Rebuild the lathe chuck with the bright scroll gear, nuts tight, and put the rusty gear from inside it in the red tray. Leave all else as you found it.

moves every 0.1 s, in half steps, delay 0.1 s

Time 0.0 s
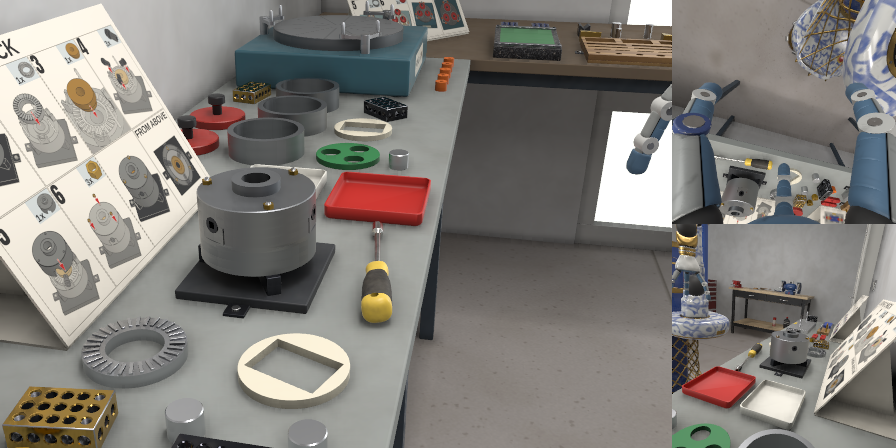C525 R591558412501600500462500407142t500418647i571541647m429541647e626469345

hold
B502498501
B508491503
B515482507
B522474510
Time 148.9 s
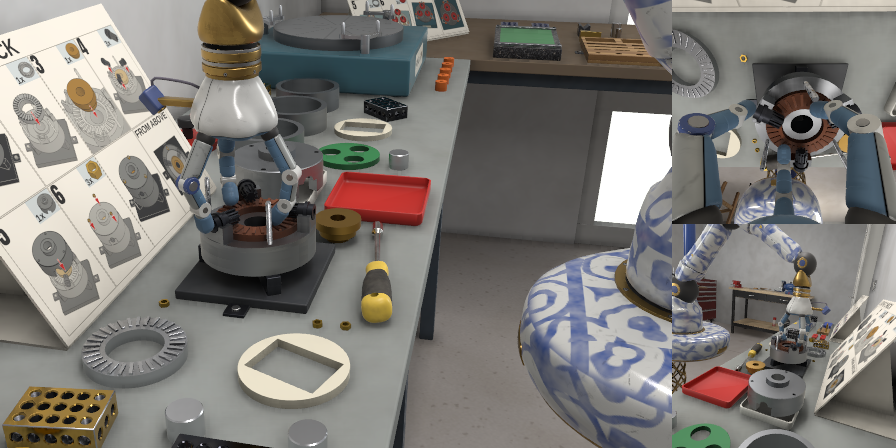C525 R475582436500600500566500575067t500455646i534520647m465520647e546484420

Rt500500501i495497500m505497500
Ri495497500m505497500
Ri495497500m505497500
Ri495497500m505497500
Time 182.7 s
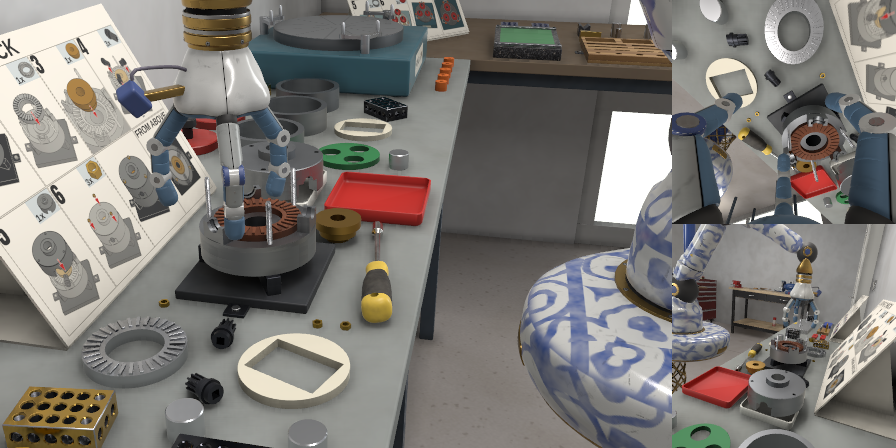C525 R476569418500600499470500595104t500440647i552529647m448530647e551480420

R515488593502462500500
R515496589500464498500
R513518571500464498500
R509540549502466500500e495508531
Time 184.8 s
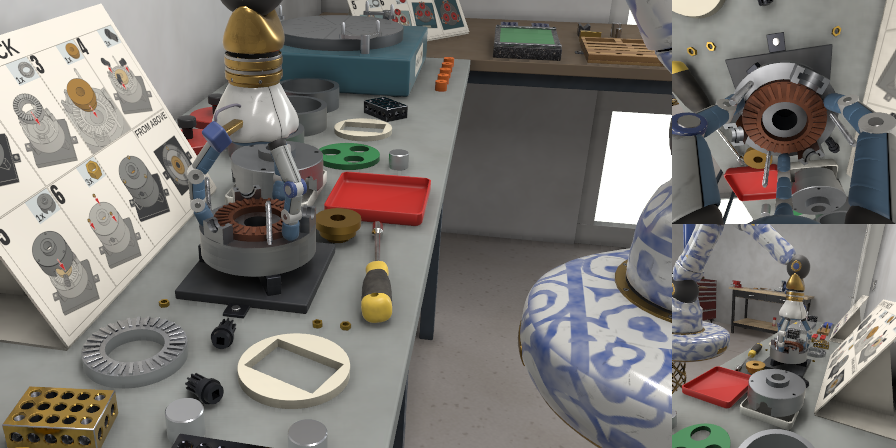C525 R480585442500600500434500575098t500445647i550529647m450529646e550483431

R500502500498500500500
Rt500497500
Rm505498500
hold
hold
Rm505498501
Rm505497501
hold
Rm504498500
Rm504498500
Rm504498500
Rm505498500
hold
Rm505497501
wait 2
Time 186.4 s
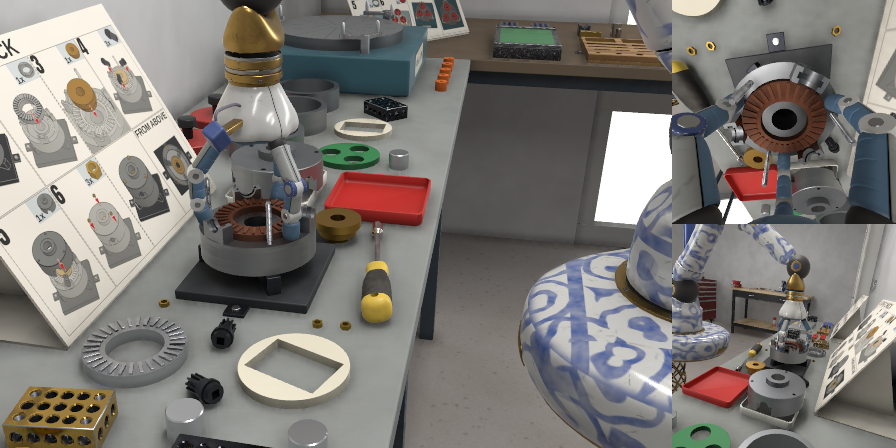C525 R480585442500600500434500575098t500442647i550529647m453527647e550483431

Rm504498500
Rt500506500i494496500m507496500
Rt500518499i479487498m521488497
Rt500529495i465480492m535480490
Rt500530494i462478490m538478488
hold
Ri463477490
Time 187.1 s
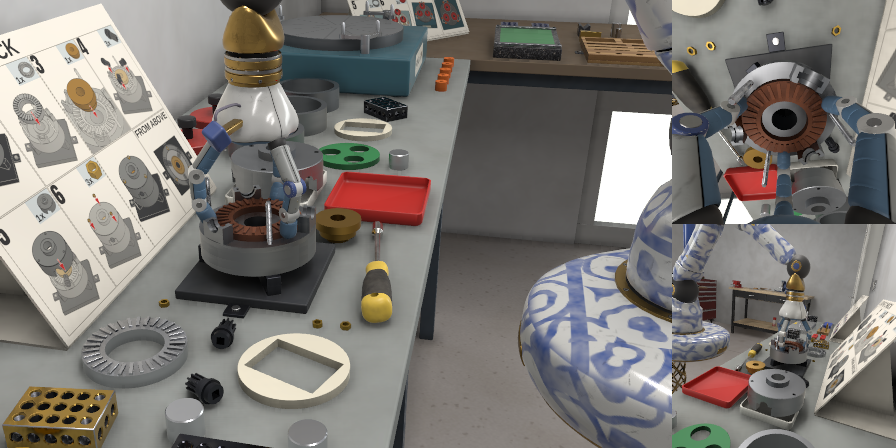C525 R480585442500600500434500575091t500447647i547528647m456526646e550483431

R500498498
R500492498
R500488498
R500482500498500500500
R500472500
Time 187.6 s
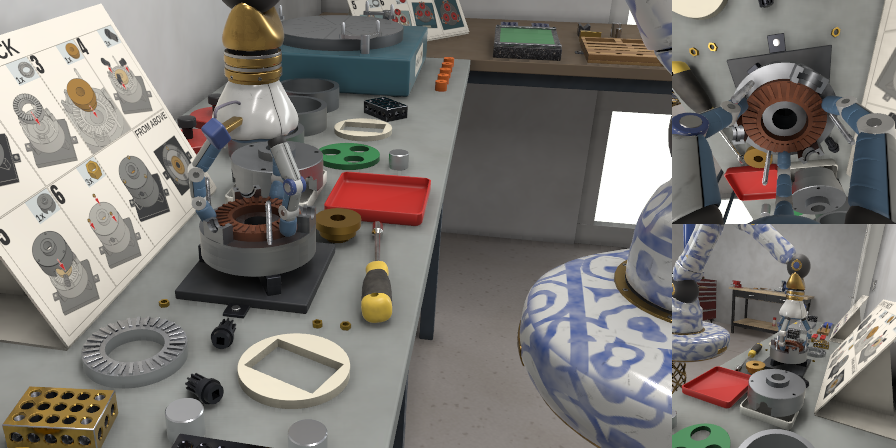C525 R480584442500600500434500575090t500447647i547528647m456526646e550483431

R500464500
R500456500
R500456500
R500456500
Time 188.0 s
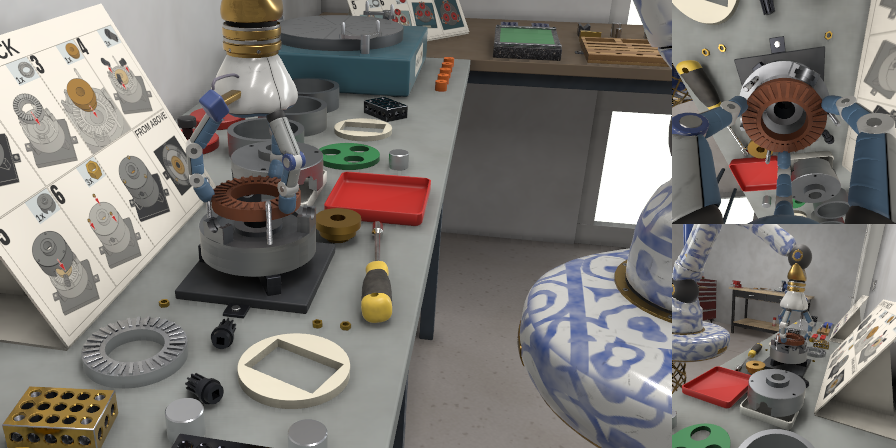C525 R480576442500600499434501575090t500447647i548528647m456526646e552481431

R502456502
R505448508
R512442517500504500500
R528456535500506500500
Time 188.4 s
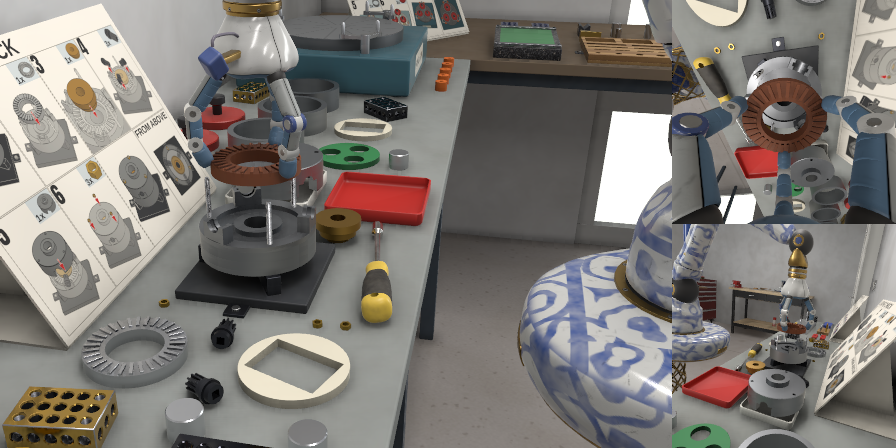C525 R481566443500600499434500575090t500447647i548528647m456526646e556479430

R540476554500506500500
R545498564
R547512566500504500500
R547520564500506500500
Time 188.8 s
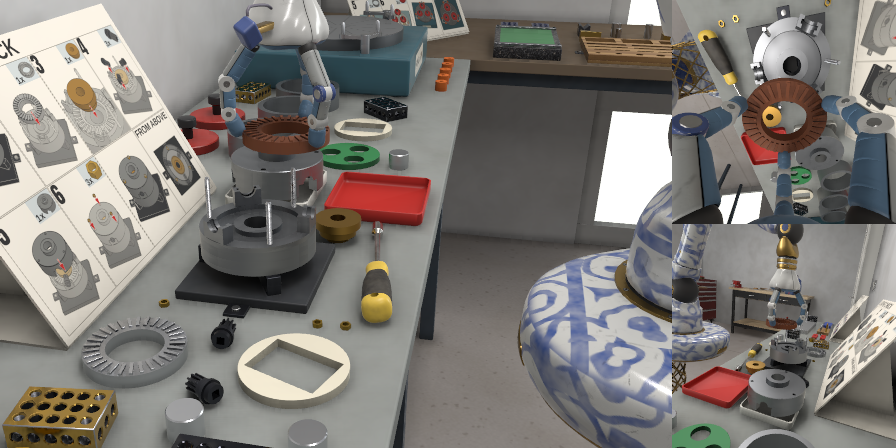C525 R489563455500600499437501578090t500447647i548528647m456526646e562476431

R544520562
R544522562502504498500
R546522562502504498500
R546522562500504500500
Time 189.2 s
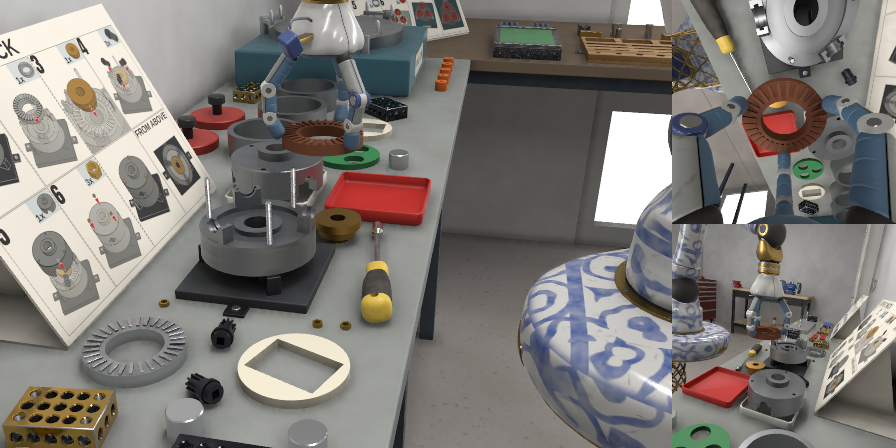C525 R499569469500600499440501580090t500447647i548528647m456526646e565476434

R546522562500504500500
R547522564502504500500
R544524562502504500500
R542530558500506500500
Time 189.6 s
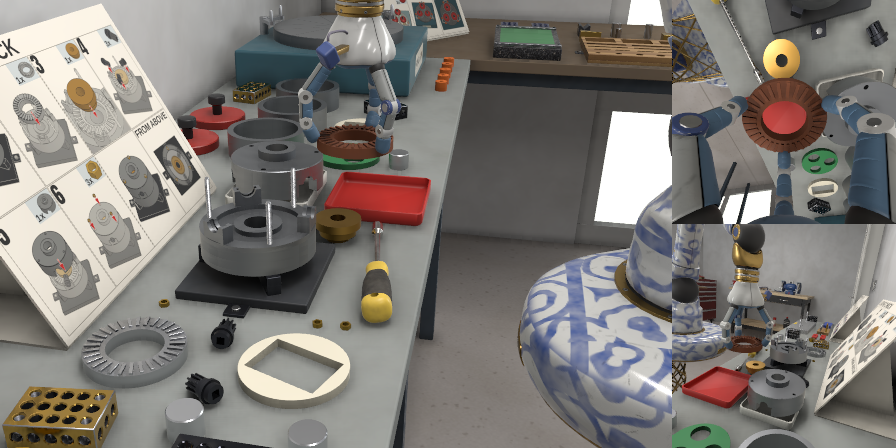C525 R509575483500600499442501582090t500447647i548528647m456526646e567476438

R539536552500506500500
R528536535
R516532518502502500500
R507516507
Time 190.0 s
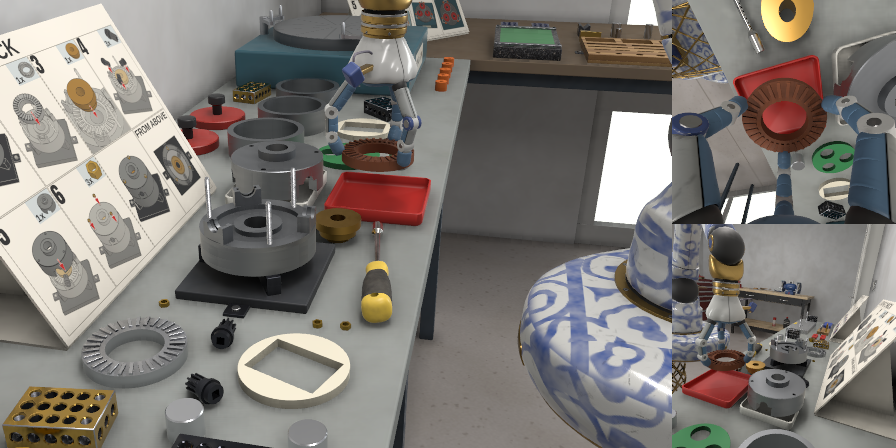C525 R517583492500600499445501583090t500447647i548528647m456526646e566479444

R502502502
hold
hold
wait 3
R503512494
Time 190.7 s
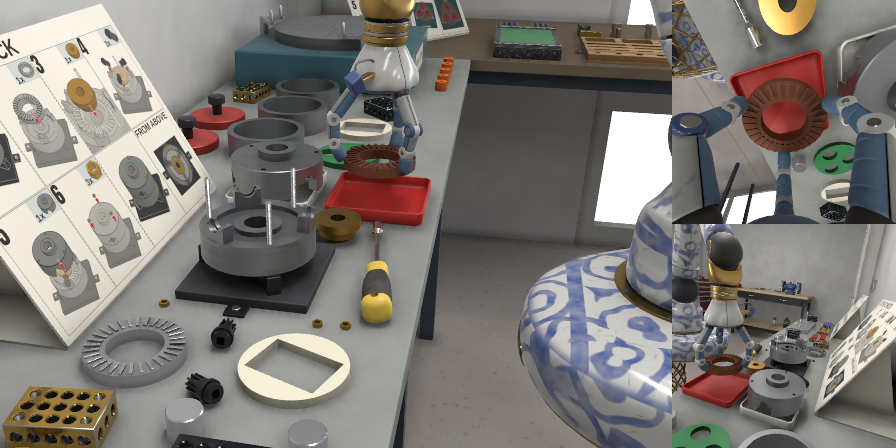C525 R517585493500600499445501584090t500447647i548528647m456526646e565479445

R507530489
R507536491
R507536493502498500500
R504534496
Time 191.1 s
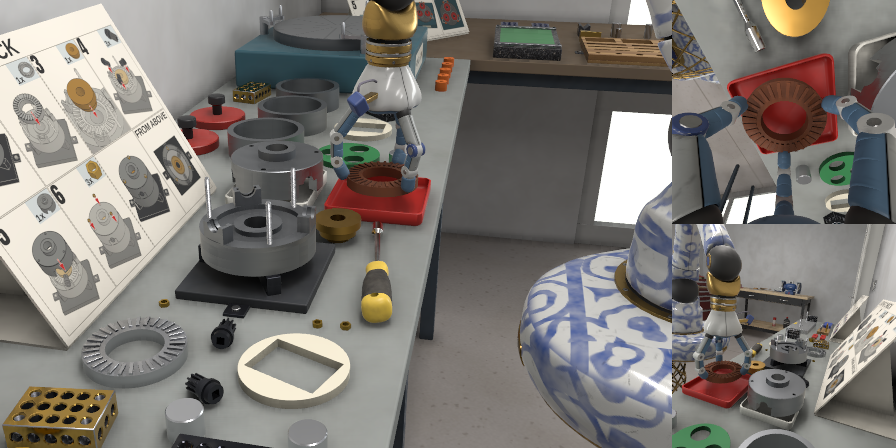C525 R518592491500600500445500583090t500447647i548528647m456526646e564480446

R502530496500500500500
R502522500
R502514500
Ri462478490m537479488
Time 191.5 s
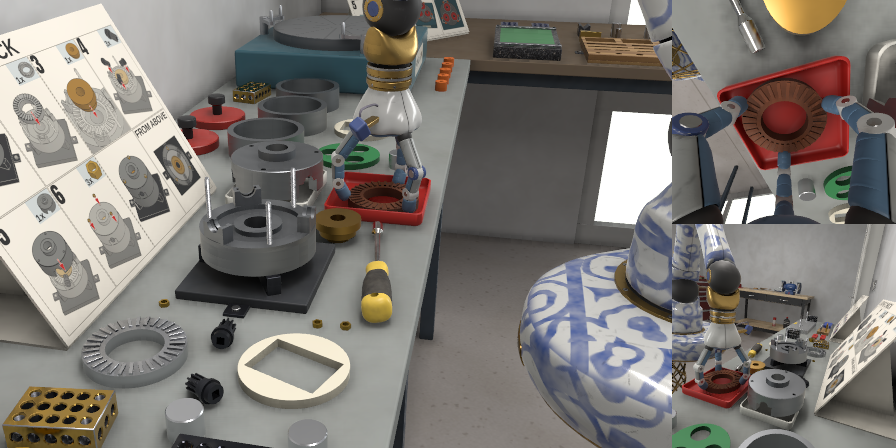C525 R518599491500600500445500583090t500447647i548528647m456525646e561483449

hold
R500500500
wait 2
R500498500
R500500500t500522497i471483494m529484493
Rt500507500i490494500m510494499
Rt500499500i501500500m499500500
Rt500499500i501501500m499501500
Rt500499500i501501500m499501500
Rt500498500i501501500m499501500
Rt500496500i504502500m495503500
Rt500496500m494503500
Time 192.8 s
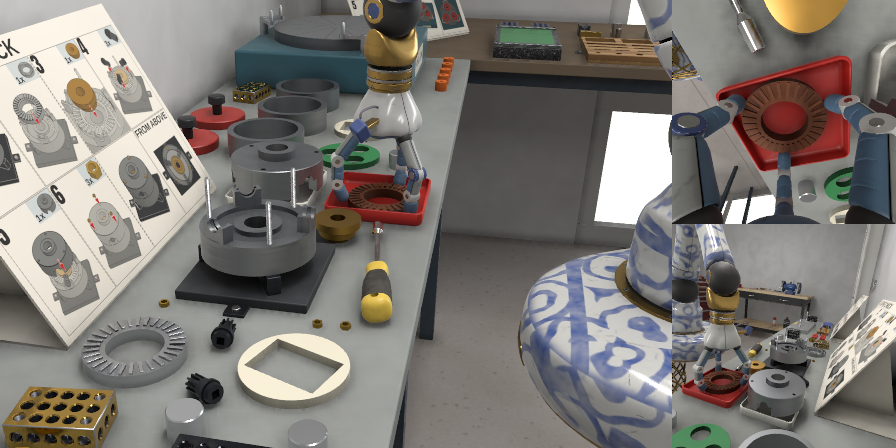C525 R518599491500600500445500583097t500443647i550530647m453527646e561483449

Rt500498500i502501500
Ri499499500m498501500
hold
hold
R500484500
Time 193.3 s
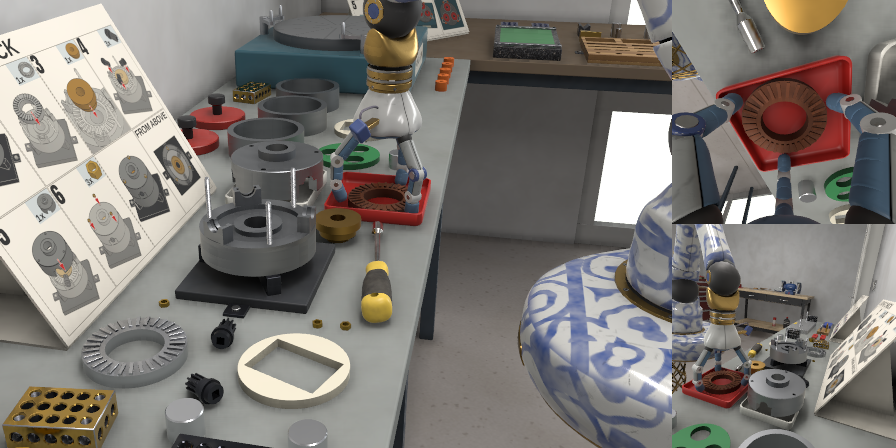C525 R518599491500600500445500583104t500441647i552530647m448530646e561483449

R500464500t500497500i502501500m498501500
R500440500500496500500
R498420498500490500500t500498500
R493408491500486500500
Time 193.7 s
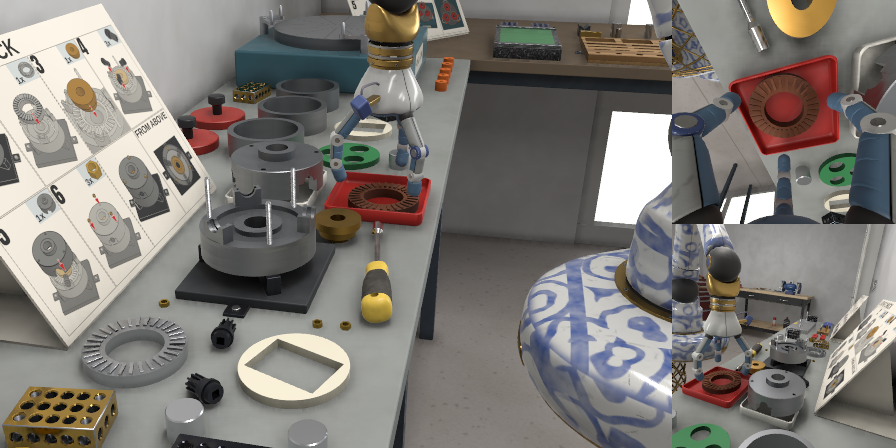C525 R518587491500600500442500581108t500438647i554531647m447531646e566479444

R486406479498486500500
R470418459498484498500
R453440436500484498500
R442466421500484500500
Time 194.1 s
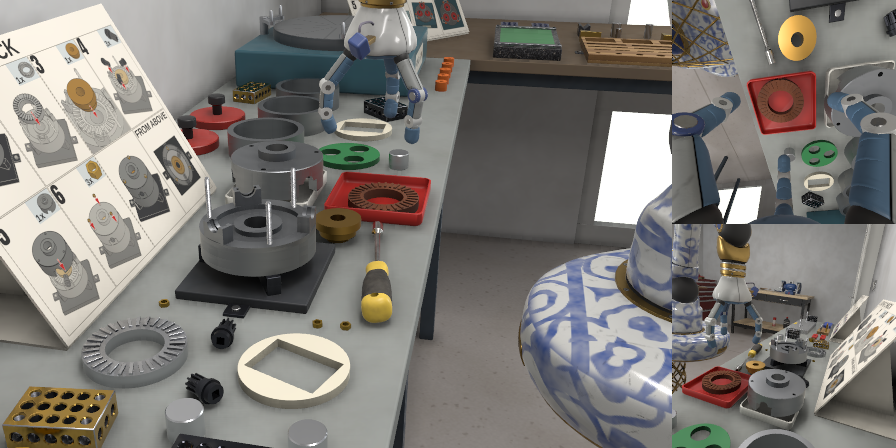C525 R514571484500600500434500575108t500438647i554531647m447531646e570475438

R439486416498486500500
R439496414498486500500
R439500412498486500500e481506494
R439500412498488500500
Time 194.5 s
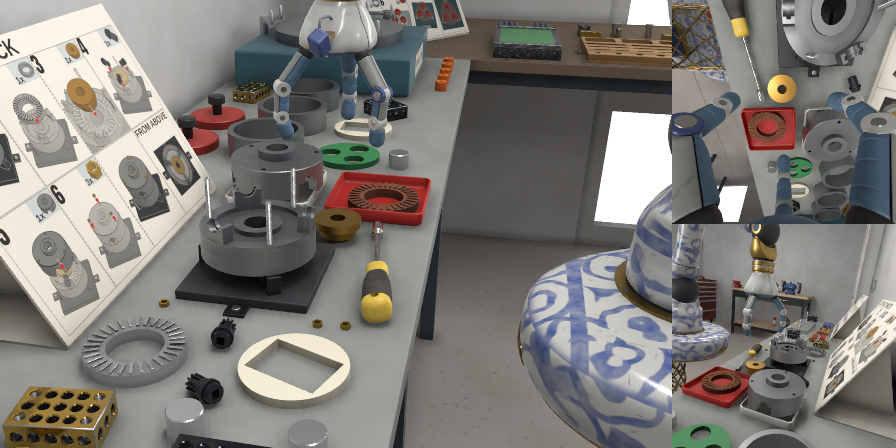C525 R500567465500600500426500567108t500438647i554531647m447531646e568475433

R439500414500488500500
R437498412500486500500
R439500412498486500500
R439500414498488502500
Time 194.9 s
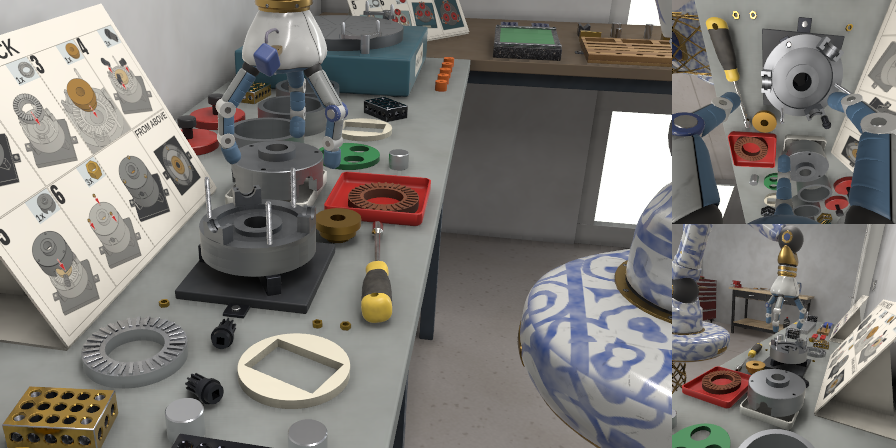C525 R487567446501600501419500559108t500438647i554531647m447531646e561477431

R439498412498488502500
R439498412498486500500
R439500414500486502500
R439502414500486502500
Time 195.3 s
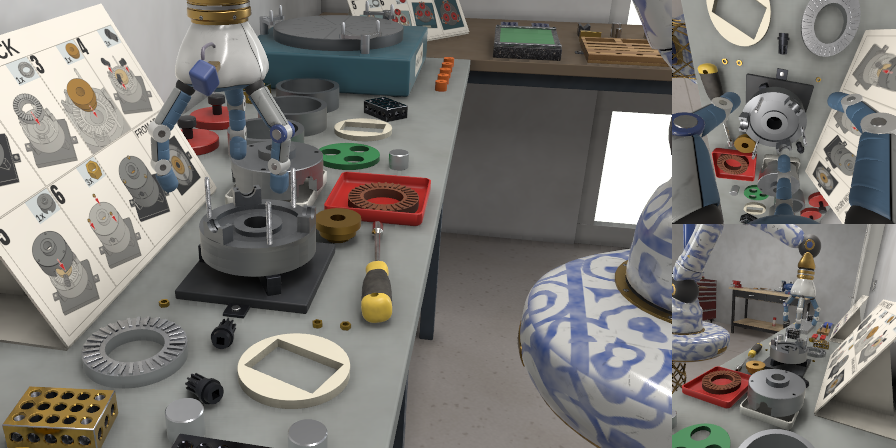C525 R473567427501600500414501551108t500438647i554531647m447531646e551481427

R441504413498486502500
R441518417498486502500
R448538425500484500500
R460564444500484502500
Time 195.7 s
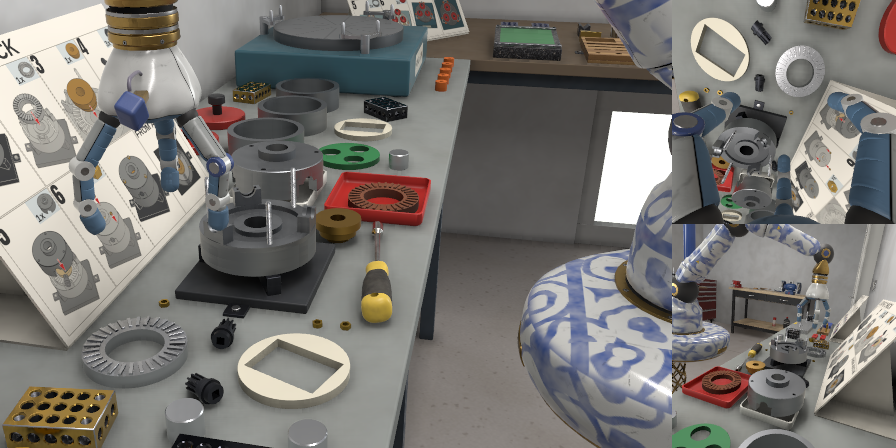C525 R460570408501600500409501541108t500438647i554531647m447531646e539490422

R476580464498486502500
R490568485498488502500
R496550496500492502500
R500526500
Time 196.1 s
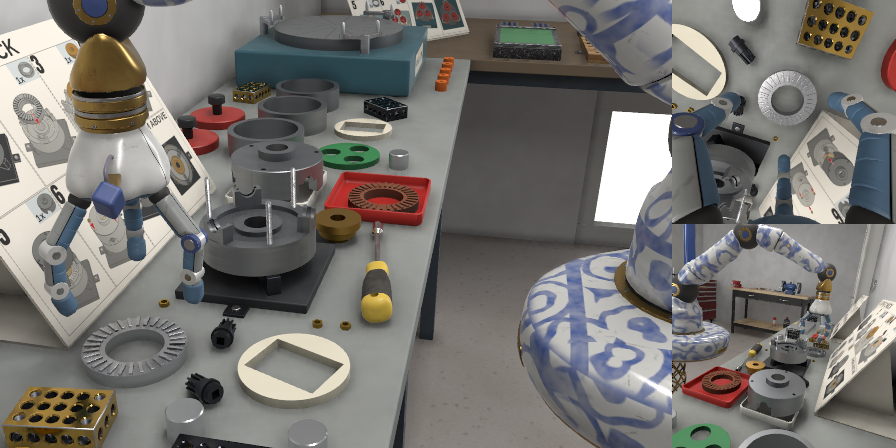C525 R455585401501600500405501532108t500438647i554531647m447531646e530498418

hold
hold
hold
hold
hold
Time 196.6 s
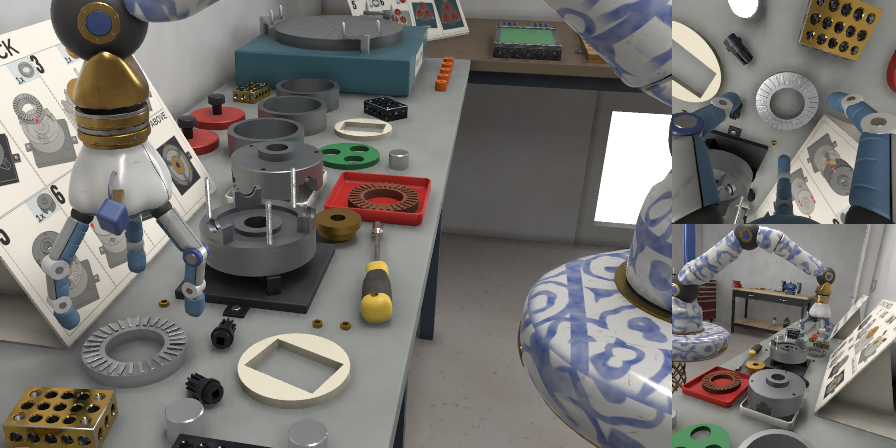C525 R455587401500600500405500531108t500438647i554531647m447531646e529499418

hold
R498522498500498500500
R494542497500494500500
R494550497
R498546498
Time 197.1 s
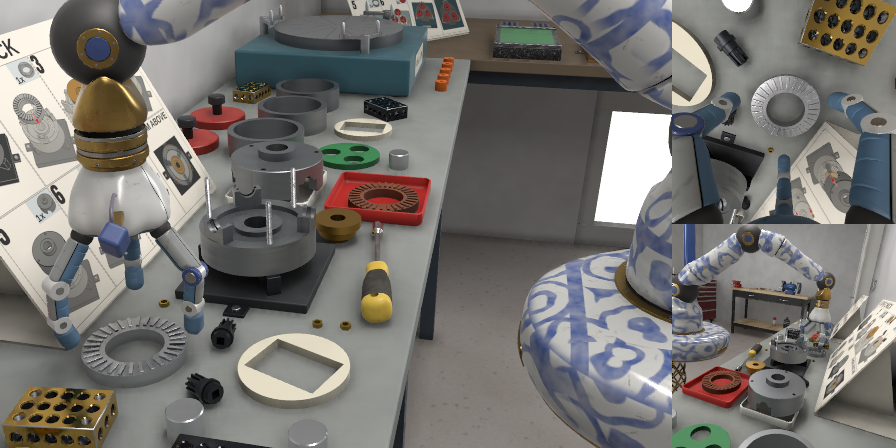C525 R454593401500600500404500529108t500438647i554531647m447531646e527501418

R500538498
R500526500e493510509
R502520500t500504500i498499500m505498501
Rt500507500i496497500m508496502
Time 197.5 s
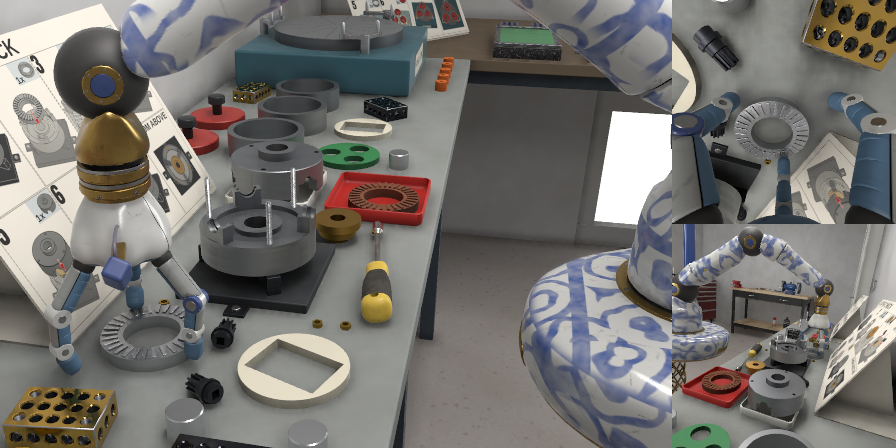C525 R453598401499600502404499529110t500438647i554531647m443532645e525504418

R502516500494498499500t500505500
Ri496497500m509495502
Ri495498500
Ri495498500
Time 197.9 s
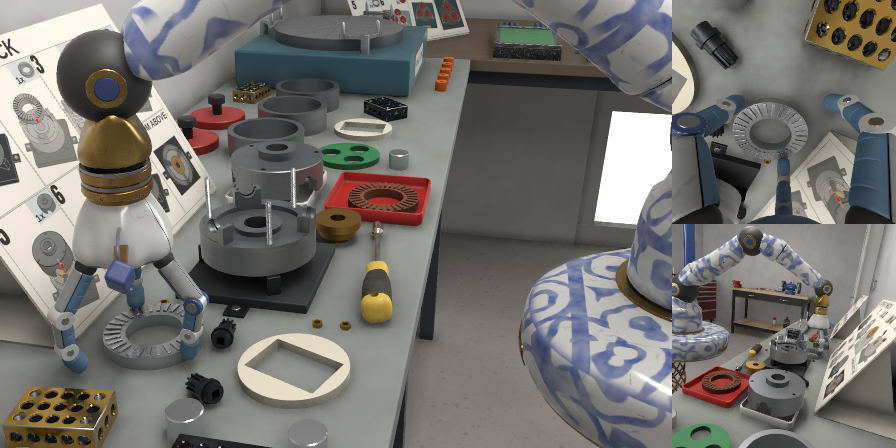C525 R453599401498600503404498528103t500444647i549528647m444532644e525503418

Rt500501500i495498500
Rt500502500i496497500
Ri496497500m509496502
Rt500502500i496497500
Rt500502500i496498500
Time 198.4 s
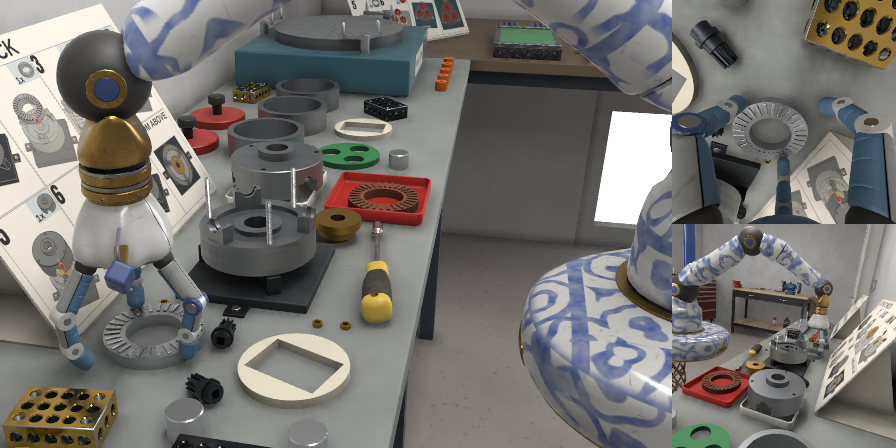C525 R453599401498600503404498528097t500445647i543525647m444532644e525503418

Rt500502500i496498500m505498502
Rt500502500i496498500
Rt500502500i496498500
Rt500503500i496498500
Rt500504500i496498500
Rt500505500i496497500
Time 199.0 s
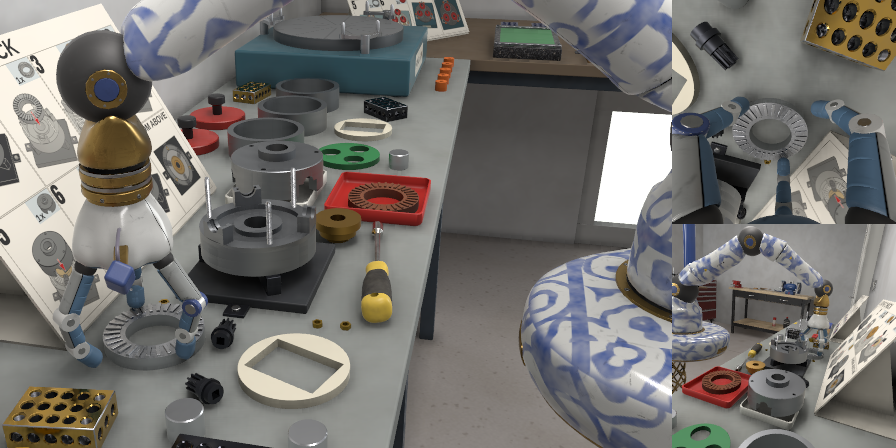C525 R453599401498600503404498528090t500449647i536521647m443532644e525503418

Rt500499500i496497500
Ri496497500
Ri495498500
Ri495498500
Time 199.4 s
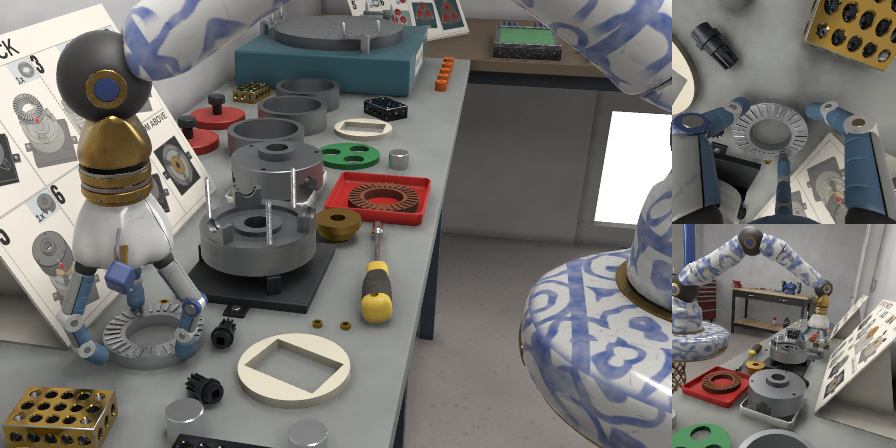C525 R454599401498600503404498528086t500449647i531518647m443532644e525503418

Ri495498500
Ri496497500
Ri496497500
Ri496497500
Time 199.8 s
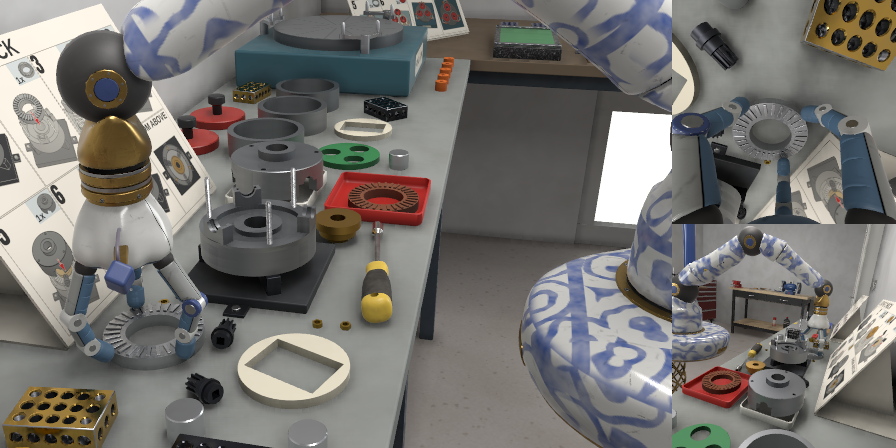C525 R453599401498600503404498528082t500448647i526515647m443532644e525503418

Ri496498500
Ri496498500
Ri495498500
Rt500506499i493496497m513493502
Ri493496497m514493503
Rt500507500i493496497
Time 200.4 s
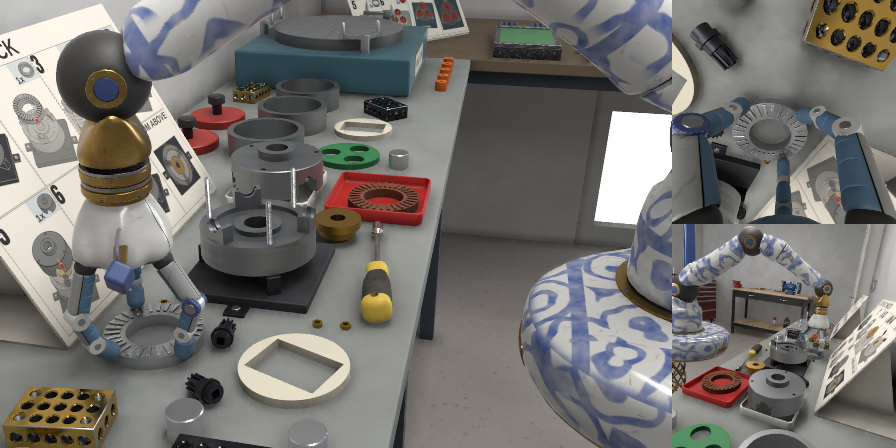C525 R453599401498600503404498528077t500450646i521512647m443532644e525503418

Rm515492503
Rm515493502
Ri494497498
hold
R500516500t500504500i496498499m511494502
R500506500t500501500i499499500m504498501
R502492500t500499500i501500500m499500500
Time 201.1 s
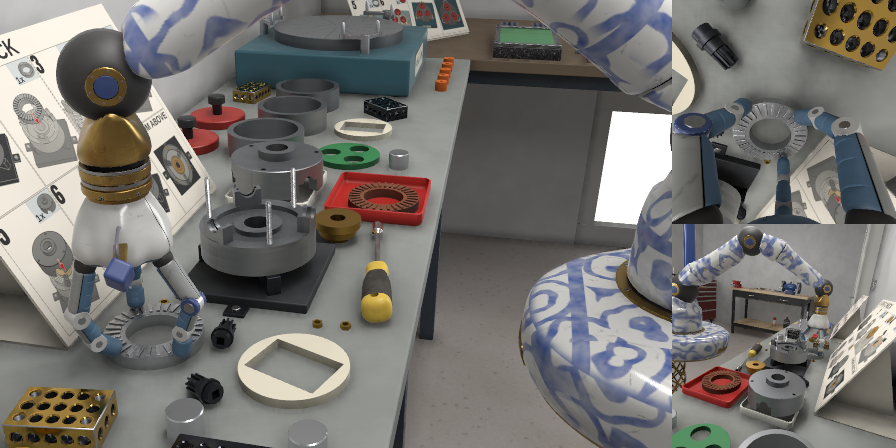C525 R453598401499600502404498528075t500451647i519511646m443532645e525503418

R500480500t500498500i502501500m498501500
R500470500496504498500t500497500
R502464504498520500500t500493500i512507501m495504501
R505462510500538500500t500488500i522513501m492506501
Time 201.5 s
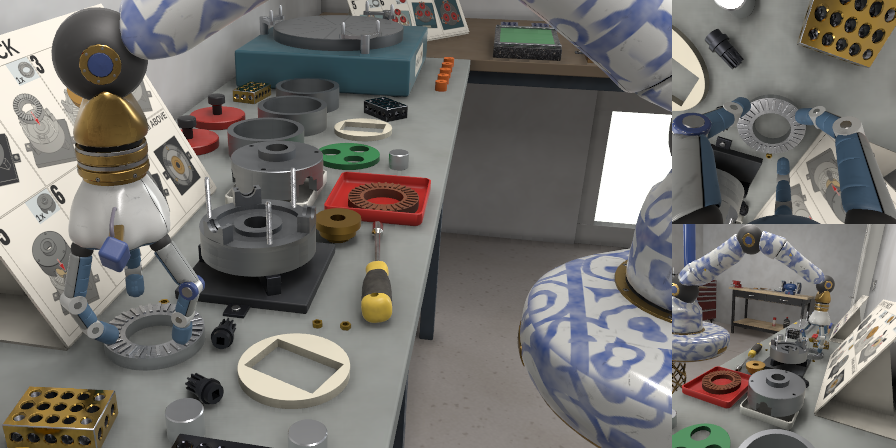C525 R454594401500600500405500531079t500449647i521512646m442533645e526502419

R510468519500548498500t500488500i527516501m492505501
R511478527498548498500t500494500i523514500m497502501
R513486527498538500500m501499500
R510492521500526500500t500501500i507504499m504498500
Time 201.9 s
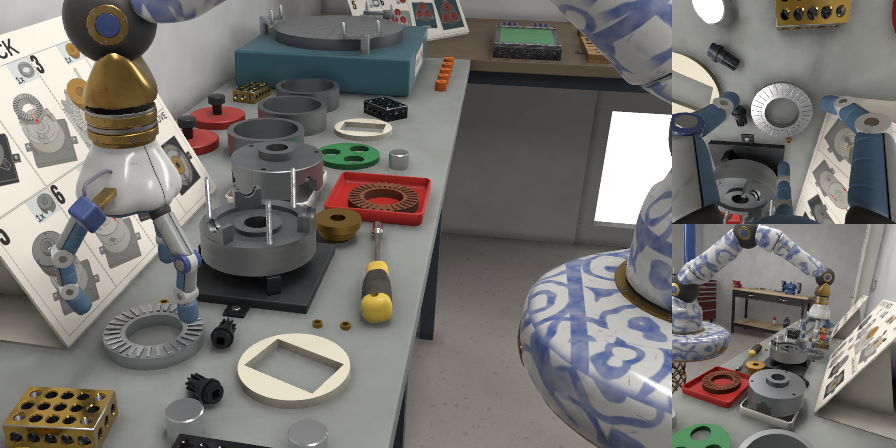C525 R456587405500600499421500562115t500437647i549528647m434538646e530498419

R505498510m504498500
Rm504498500
Rm504498500
Rm504498500
Rm504498500
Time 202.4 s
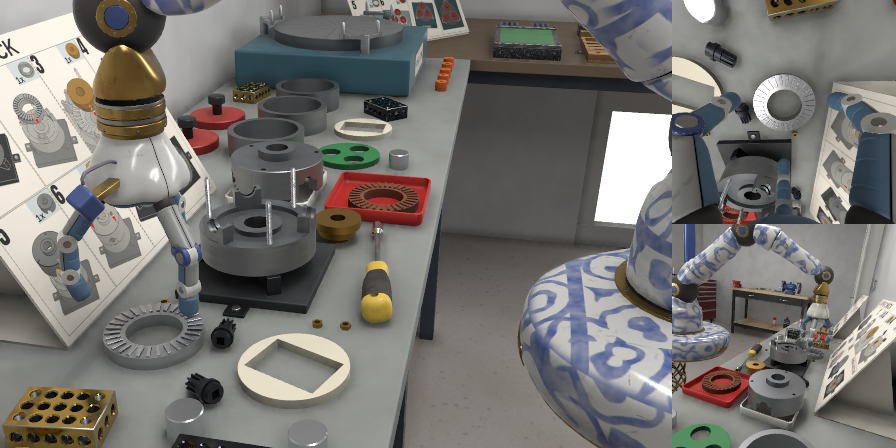C525 R457587407500600500426500568112t500438647i554531646m441534646e531496419

Rm504498500
R500500500500502500500m504498500
Rm503498500
hold
hold
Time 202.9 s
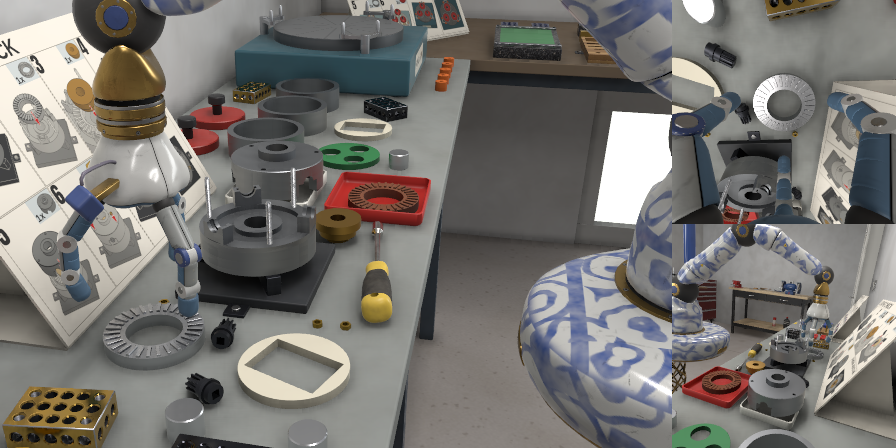C525 R457587407500600500427500568109t500438647i554531646m445532646e531496419

R500520500502504500500
R500542500502508500500
R500550500500506500500
R500548502
